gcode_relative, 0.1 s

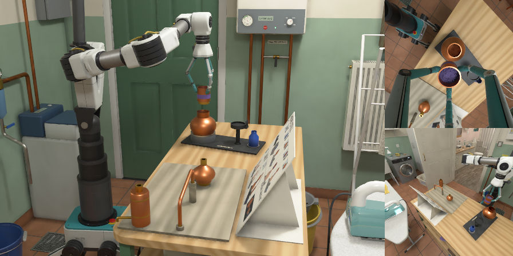R 546 -63 1080, 2 0 -100, 100 -2 2, 51, tips 0 -31 199, 28 17 199, -28 17 199. Base. Camera 624 -1845 1522, -7 94 -33, 100 7 -1

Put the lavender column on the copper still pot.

G91 G1 X-1.3 Y15.1 Z-11.6 A0.1 B0.0 C-2.6 S36.3
